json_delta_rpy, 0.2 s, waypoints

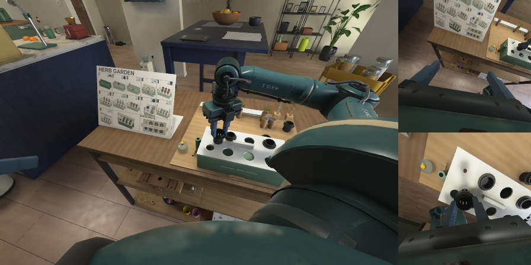R 370 -327 172, 1 0 -100, -19 -98 0, 36. L 429 149 319, 50 -51 -70, -71 -71 1, 110. Base. Head -35 44. Camera 97 -47 532, 59 -42 -69, -58 -82 0

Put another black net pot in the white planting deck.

{"right": {"position": {"x": -48.3, "y": -9.9, "z": -6.1}, "rotation": {"roll": -0.2, "pitch": 0.4, "yaw": 0.5}, "grip": 0.29}, "left": {"position": {"x": -0.2, "y": 0.0, "z": -0.2}, "rotation": {"roll": 0.6, "pitch": 0.6, "yaw": 0.5}}, "base": {"forward": 0.0, "left": 0.1, "turn_left": 0.0}}
